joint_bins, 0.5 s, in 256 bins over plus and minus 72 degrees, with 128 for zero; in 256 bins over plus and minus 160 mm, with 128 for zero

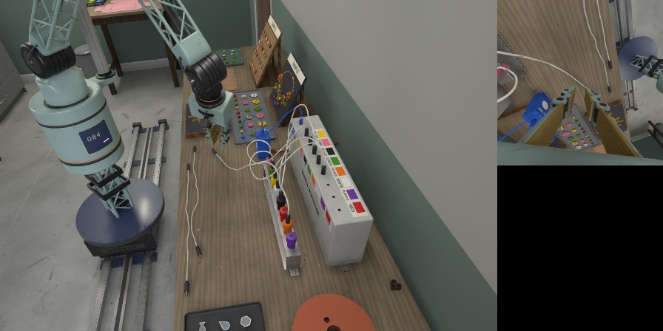R joints -8 43 103 21 49 -113, 714 189 132, -25 24 -94, -94 -28 18, 26. Torso joints 140. Camera 1434 -450 844, -51 55 -66, 77 63 -7

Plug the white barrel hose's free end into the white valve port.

114 124 147 112 100 76 38 128
